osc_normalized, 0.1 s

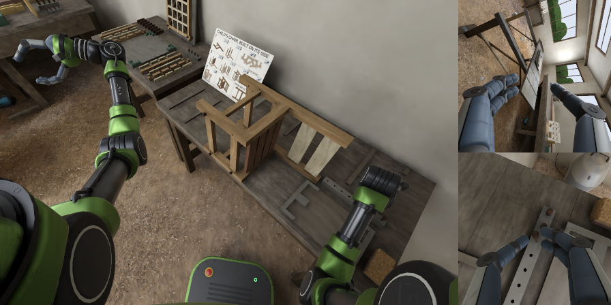R 432 -484 870, -18 -43 -88, -97 20 10, 18, tips 0 -18 146, 12 17 147, -12 17 146. L 565 687 1222, -54 80 -26, 14 39 91, 51, tips 0 35 145, 12 -34 146, -12 -34 147. Base. Head 8 55. Camera 106 10 1561, 56 8 -82, 14 -99 0

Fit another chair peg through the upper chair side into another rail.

[0.001, -0.011, -0.021, 0.000, 0.000, 0.000, 0.71, 0.000, 0.000, 0.000, 0.000, 0.000, 0.000, 0.000, 0.000, 0.000, 0.000, 0.000, 0.000, 0.000, 0.000, 0.000, 0.18, 0.000, 0.000, 0.000, 0.000, 0.000, 0.000, 0.000, 0.000, 0.000, 0.000, 0.000, 0.000, 0.000, 0.000]
